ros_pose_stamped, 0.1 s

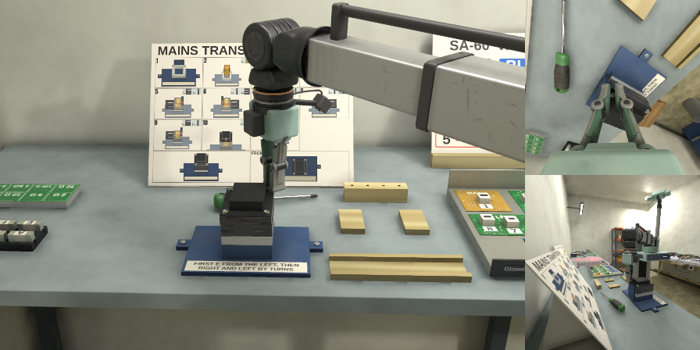R 603 -578 103, 0 0 -100, -56 83 0, 8. Base. Camera 566 285 505, 6 -91 -41, -100 -6 -2
pose: {position: {x: 0.6027, y: -0.5778, z: 0.1034}, orientation: {x: -0.292, y: 0.956, z: -0.001, w: 0.001}}
gripper: {position: 0.0076}
base: {forward: 0.0000, left: 0.0000, turn_left: 0.000}

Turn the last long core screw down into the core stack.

pose: {position: {x: 0.6007, y: -0.5725, z: 0.1034}, orientation: {x: 0.009, y: 1.000, z: -0.001, w: 0.001}}
gripper: {position: 0.0177}
base: {forward: 0.0001, left: 0.0000, turn_left: 0.000}
